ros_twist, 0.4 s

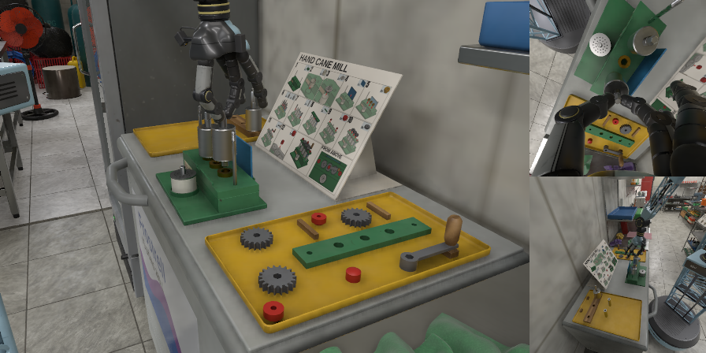R 312 -456 1064, 7 -2 -100, 94 -32 8, 5, tips 0 -16 175, 30 95 176, 0 12 178, -30 95 176. Base. Camera -492 -784 1286, 88 26 -39, 29 -96 0

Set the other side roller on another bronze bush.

twist: {linear: {x: 0.000, y: 0.005, z: -0.024}, angular: {x: 0.00, y: 0.00, z: 0.00}}
gripper: {position: 0.000}
thumb: {thumb_x: 0.000, thumb_y: 0.000, thumb_z: 0.000}
index: {index_x: 0.000, index_y: 0.000, index_z: 0.000}
middle: {middle_x: 0.000, middle_y: 0.000, middle_z: 0.000}
ring: {ring_x: 0.000, ring_y: 0.000, ring_z: 0.000}
cmd_vel: {linear: {x: 0.000, y: 0.000}, angular: {z: 0.000}}
